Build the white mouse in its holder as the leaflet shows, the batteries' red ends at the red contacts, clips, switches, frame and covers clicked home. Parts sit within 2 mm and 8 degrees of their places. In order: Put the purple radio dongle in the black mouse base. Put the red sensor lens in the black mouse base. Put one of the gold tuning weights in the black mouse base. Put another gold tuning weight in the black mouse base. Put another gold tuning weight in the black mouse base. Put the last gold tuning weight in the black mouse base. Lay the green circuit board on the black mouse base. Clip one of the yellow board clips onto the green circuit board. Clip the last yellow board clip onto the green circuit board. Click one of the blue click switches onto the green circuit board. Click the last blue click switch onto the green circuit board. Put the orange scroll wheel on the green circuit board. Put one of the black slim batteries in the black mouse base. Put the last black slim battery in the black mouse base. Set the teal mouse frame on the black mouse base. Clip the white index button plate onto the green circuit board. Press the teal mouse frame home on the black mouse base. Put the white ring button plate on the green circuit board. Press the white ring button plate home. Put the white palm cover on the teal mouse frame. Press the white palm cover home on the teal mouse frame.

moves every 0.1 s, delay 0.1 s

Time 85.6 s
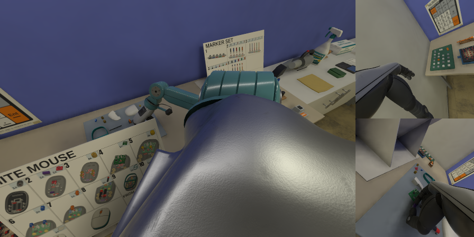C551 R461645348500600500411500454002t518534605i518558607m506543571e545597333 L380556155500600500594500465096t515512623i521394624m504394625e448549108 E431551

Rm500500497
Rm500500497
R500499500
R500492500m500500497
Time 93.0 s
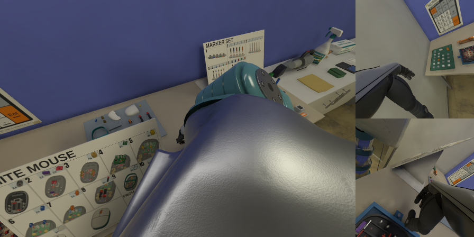C551 R509635328496600494408494461011t518528607i517565608m506543574e584585292 L381556155500600500594500465096t515512623i521394624m504394625e448549108 E431551

R442494516499502499500e470517552
R441495512499502499500
R440496507499502499500
R440498501499502499500
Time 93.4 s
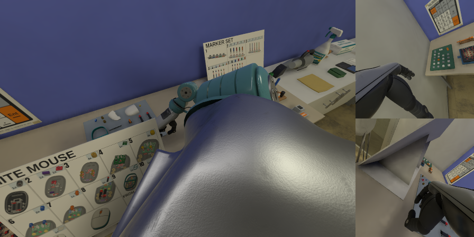C551 R484633333499600493407496463011t518528607i517565608m506543574e570594314 L380556155500600500594500465096t515512623i521394624m504394625e448549108 E431551

R440500495499502499500e451517525
R441501489499503499500e448518516
R442503483499503499500e448516508
R444505477499502499500e449515501
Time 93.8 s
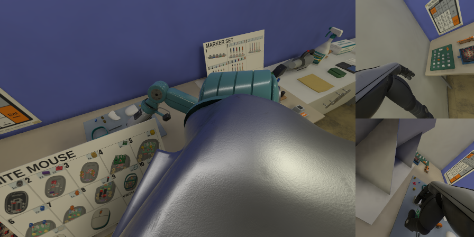C551 R458633330501600492406499466011t518528607i517565608m506543574e549601326 L381556155500600500594500465096t515512623i521394624m504394625e448549108 E431551

R446506471498502500500e450515493
R450506469498502500500e453513488
R455506470499502499500e457510486
R463506475
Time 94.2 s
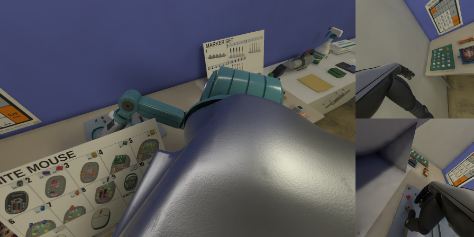C551 R436635319503599490405500469011t518528607i517565608m506543574e527607325 L380556155500600500594500465096t515512623i521394624m504394625e448549108 E431551

R474504481499501500500
R485502489
R494501495
hold
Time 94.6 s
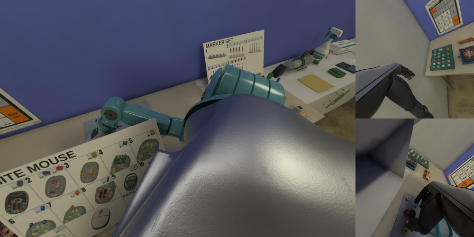C551 R426637312504599489404501471011t518528607i517565608m506543574e515608321 L380556155500600500594500465096t515512623i521394624m504394625e448549108 E431551

hold
R500500500
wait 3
R501506500t500501500i500499500
R502511500t500503499i501497499m500500499
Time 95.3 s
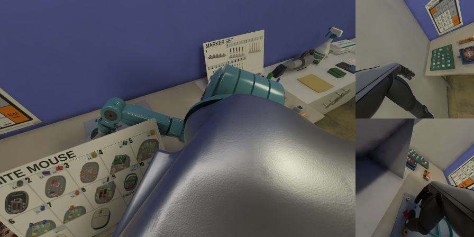C551 R426637312504599489404500471011t518528607i517565608m506543574e515608320 L380556155500600500594500465096t515512623i521394624m504394625e448549108 E431551

R502513500t500502500i500498500m500500501
R501512500t500501499i500499499m500500501
R500511500t500503499i500497499m500500499
R500509500t500499500i500499500m500501500
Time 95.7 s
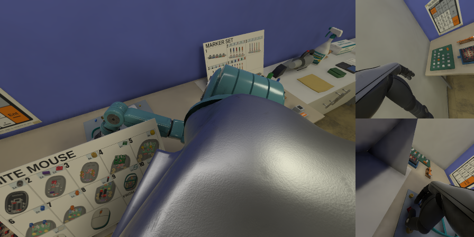C551 R427642312504599489404500471008t518531606i518564607m506543574e517609319 L380556155500600500594500465096t515512623i521394624m504394625e448549108 E431551

R500506500t500501500i500498500m500500499
Rt500500501i500500501m500500501
Rt500501500i500499500
Ri500500501
hold
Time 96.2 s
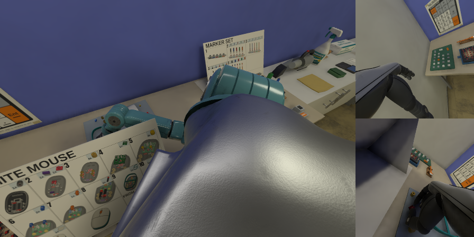C551 R427644312504599489404500471006t518532606i518562608m506543574e517609319 L380556155500600500594500465096t515512623i521394624m504394625e448549108 E431551

hold
Rt500504501i501494500
hold
Rt500504500i501494499
Ri500494500
Ri500495500
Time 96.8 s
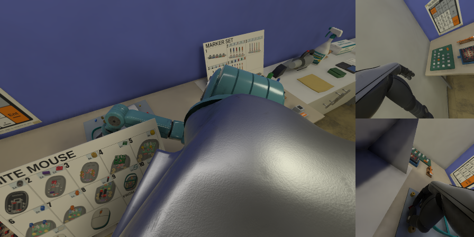C551 R427644312504599489404500471000t518536607i519556608m506543574e517609319 L380556155500600500594500465096t515512623i521394624m504394625e448549108 E431551

Rt500501500i501496500
Rt500499499i500499498
Rt500501498i500497497m500500498
Rm500500497
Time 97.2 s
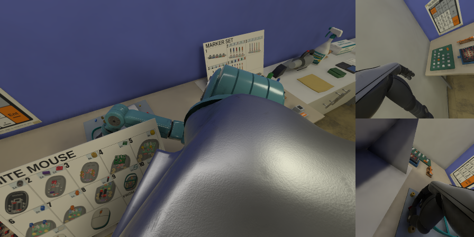C551 R427644312504599489404500471000t518536606i519553608m506543574e517609319 L380556155500600500594500465096t515512623i521394624m504394625e448549108 E431551

Rt501504499i501496499m500500497
Rt500503499i500498499m500500497
Ri500498500m500500497
Rt500502499m500500497
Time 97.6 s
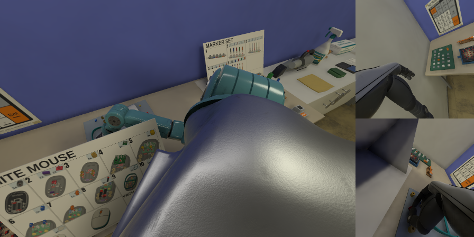C551 R427644312504599489404500471000t518535606i519553608m506544570e517609319 L380556155500600500594500465096t515512623i521394624m504394625e448549108 E431551

R500496500
R500487500
R501481501
R503479503
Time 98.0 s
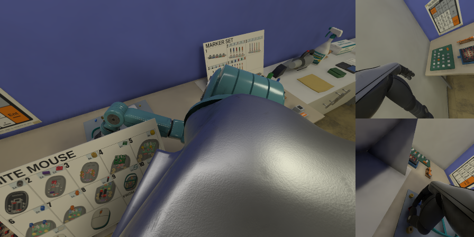C551 R427641312504599489404500471000t518535606i519553608m507544568e517609320 L380556155500600500594500465096t515512623i521394624m504394625e448549108 E431551

R511482511500501499500
R522488521501502499500
R533493531501503499500e529495511
R541494538501504498500e536493512
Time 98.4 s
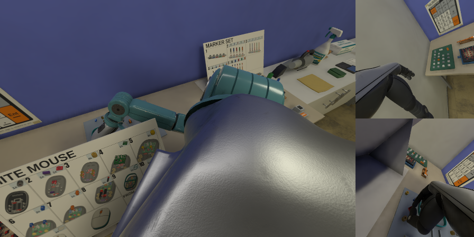C551 R434634319504599490404501473000t518535606i519553608m507544568e520607324 L380556155500600500594500465096t515512623i521394624m504394625e448549108 E431551

R545494542502504497500t501504499i501497499e539489513
R546494543502505497500i501497498m500500499
R548495542502506497500t501504498i501496498m500501498
R551496539502507497500t500505498
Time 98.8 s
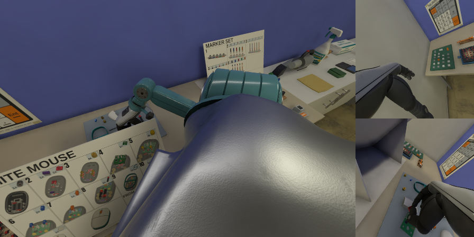C551 R453632337506599492402505480000t518536607i519553609m507544568e536603329 L380556155500600500594500465096t515512623i521394624m504394625e448549108 E431551

R554497533502509497500i500495497m500500497e542489493
R557498524502512497500t501506497m500500497e542492482
R560501514502515496500e544494470
R563504503502518496500t501506497m500501498e544494458
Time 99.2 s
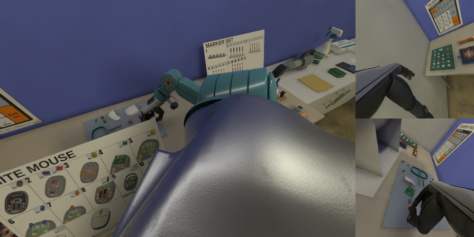C551 R477630350509599493400508495000t518536607i519553609m507544564e555598326 L381556155500600500594500465096t515512623i521394624m504394625e448549108 E431551

R563506492502520496500e542495446
R561507483502522496500e537493436
R559509477501523496500e531490430
R558509474500523496500e524485426
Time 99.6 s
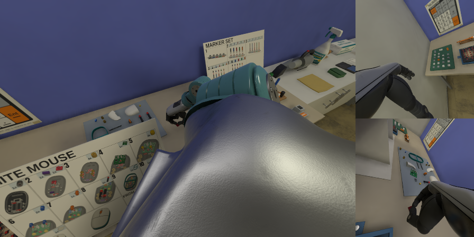C551 R503633346511599493404513525000t518536607i519553609m507545563e573595304 L380556155500600500594500465096t515512623i521394624m504394625e448549108 E431551

R554509475500521496500e515482430
R546509479500518496500e507482441
R532512485500512497500t500504498i501496497e503486461
R515517492500506498500t500503498i501497498m500499502e505489484
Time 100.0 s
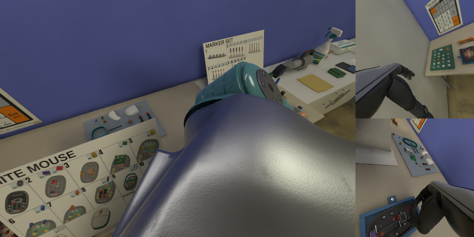C551 R525637336514599489416517552000t518536607i519553609m507545563e580588275 L380556155500600500594500465096t515512623i521394624m504394625e448549108 E431551

R504516497m500499503e505493498
Rm500499504e503497502
R500502500t500503499
hold
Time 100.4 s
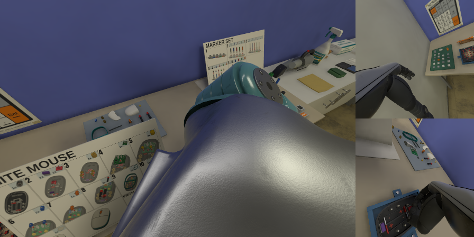C551 R527641335514598489418518554000t518536606i519553609m507544566e582584271 L381556155500600500594500465096t515512623i521394624m504394625e448549108 E431551

hold
hold
hold
hold
R500501502494498501500
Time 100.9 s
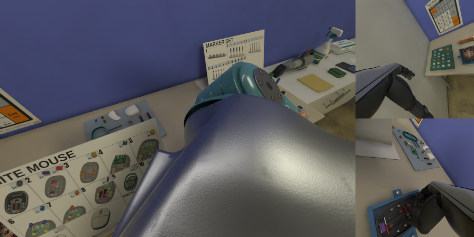C551 R527641335514598489418518554000t518536607i519553609m507544567e582585271 L381556155500600500594500465096t515512623i521394624m504394625e448549108 E431551

R500502503490497502500
R501503503492498502500
hold
R500502499
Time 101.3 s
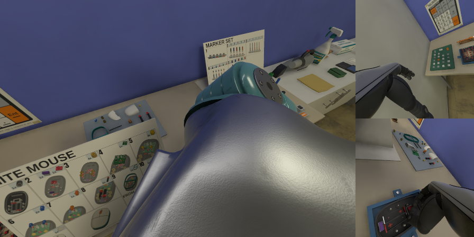C551 R527642335513597480416521550000t518536607i519553608m507544567e584584277 L381556155500600500594500465096t515512623i521394624m504394625e448549108 E431551

hold
R499502501
R498501501
R497500501
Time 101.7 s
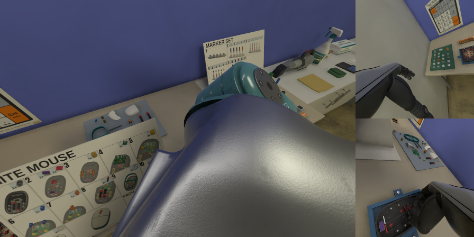C551 R527643335513597479416522550000t518536607i519553608m507544567e583585277 L381556155500600500594500465096t515512623i521394624m504394625e448549108 E431551

hold
R500500500501500505500
R501500499502500511500
R502501499503500514500
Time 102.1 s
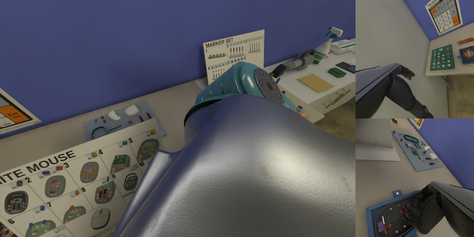C551 R526643336510597480415519550000t518536607i519553608m507544567e583585277 L381556155500600500594500465096t515512623i521394624m504394625e448549108 E431551

R503501500504500513500
R503501500504500508500
R502501499503500504500e502494494
hold
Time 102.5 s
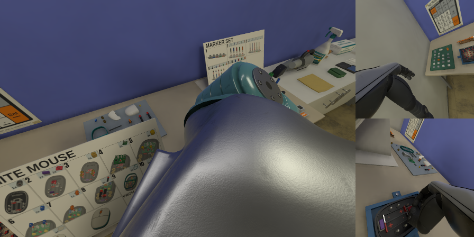C551 R527643336493599485414502550000t518536607i519552608m507544567e583583270 L381556155500600500594500465096t515512623i521394624m504394625e448549108 E431551

hold
hold
hold
Rt501502499i500499499
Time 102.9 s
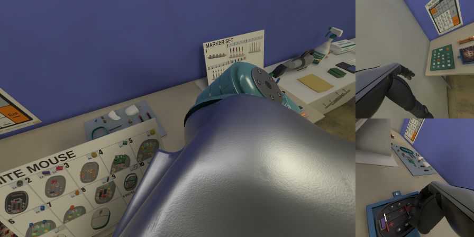C551 R527643335492599486414500550000t518536607i519552608m507544567e584582270 L380556155500600500594500465096t515512623i521394624m504394625e448549108 E431551

Rt500501500i500499500
Rt500499500i500501500
Rt500498500i500502500
Rt500497500i500503500
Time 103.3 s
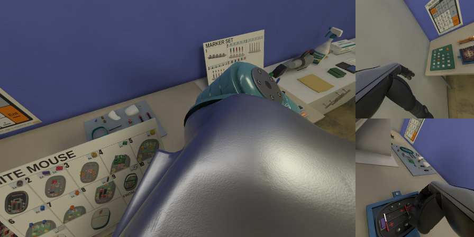C551 R527643335492599486414500550000t518536607i519553608m507544567e584582270 L380556155500600500594500465096t515512623i521394624m504394625e448549108 E431551

Rt500495500i499508500m500500503
Rt500497500m500500505
Rt500500499m500500506
Rt500501500
